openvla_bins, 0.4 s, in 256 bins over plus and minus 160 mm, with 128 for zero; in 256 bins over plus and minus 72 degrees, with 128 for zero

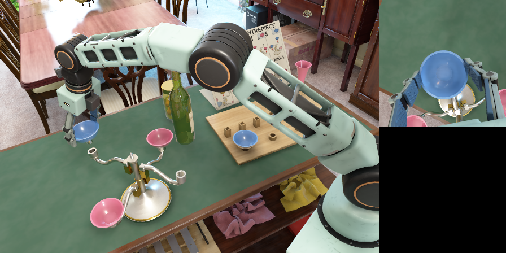R -314 10 881, -20 63 75, 44 -63 64, 88. Base. Camera 819, -10 -76 -65

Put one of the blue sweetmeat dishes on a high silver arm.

126 131 129 128 127 128 153 128 128 128
